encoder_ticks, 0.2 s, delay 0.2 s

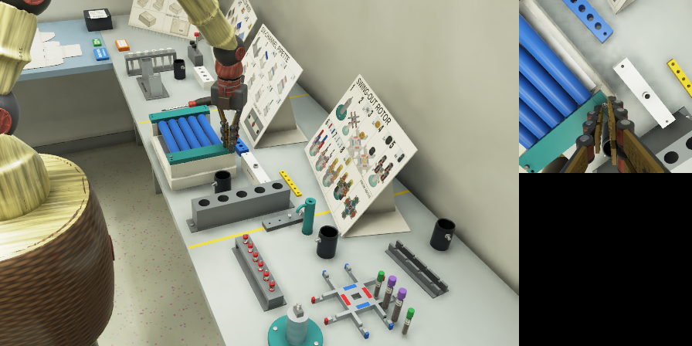R joints -28 32 34 78 0 37 155, 577 293 124, -1 -1 -100, 80 -60 -1, 6. Torso joints 338. Base. Camera 205 -851 886, 31 75 -59, 93 -36 3
1728,2409,2436,2933,2049,2466,3812,6,338,0,0,2048

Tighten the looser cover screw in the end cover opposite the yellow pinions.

1727,2409,2436,2933,2047,2468,3813,17,338,0,0,2048
